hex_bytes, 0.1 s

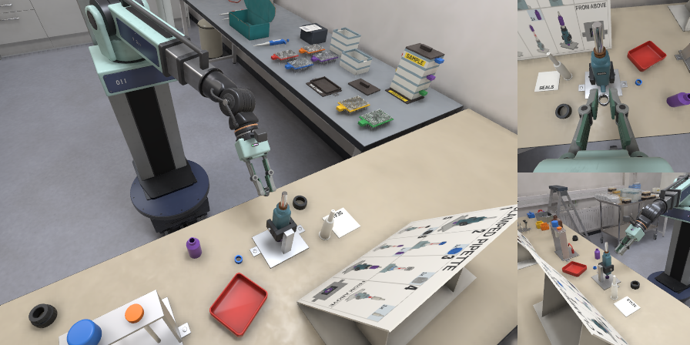R 32 543 466, 33 65 -69, -90 0 -44, 18. Base. Camera 681, 2 72 69, 100 -3 0

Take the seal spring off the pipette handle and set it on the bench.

70C80586E80D7F47FDFFF800800800
